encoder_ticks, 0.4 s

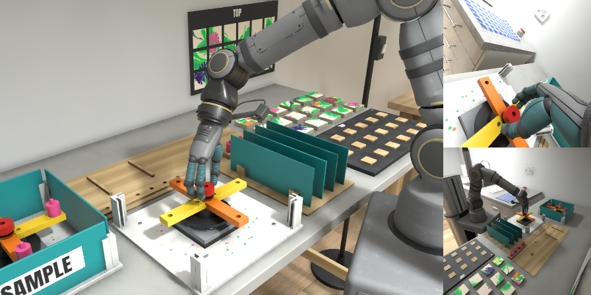R joints 23 20 31 106 32 54 -99, 442 134 84, 0 -1 -100, 8 100 -1, 40, tips 13 13 105, 20 66 105, 6 66 106. Torso joints 526. Base. Camera 133 714 478, 39 -81 -43, -90 -43 0
2311,2278,2405,3257,2417,2660,927,40,13,13,105,20,66,105,6,66,106,526,0,0,2048

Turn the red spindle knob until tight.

2200,2526,2446,2919,2124,3073,609,28,13,20,105,20,59,105,6,58,106,525,0,0,2048
